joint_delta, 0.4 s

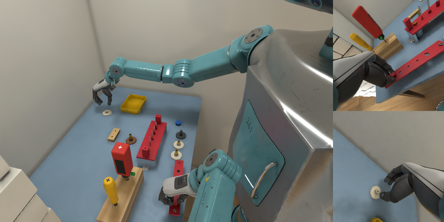R joints 51 32 -13 51 27 -59 7, 640 -476 72, 0 0 -100, 96 -29 0, 32, tips 15 23 124, 24 70 125, 6 70 125. L joints 70 18 -108 128 19 -99 107, 326 23 63, 0 0 -100, -99 11 0, 7, tips 15 -36 124, 24 -58 126, 6 -59 125. Torso joints 314. Base. Camera 364 315 657, -3 -77 -63, -100 4 0

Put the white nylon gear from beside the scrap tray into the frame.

R496497499493497513500500t500500500 L500501500500500501500493t503486495i498510496m500503498 B500500500
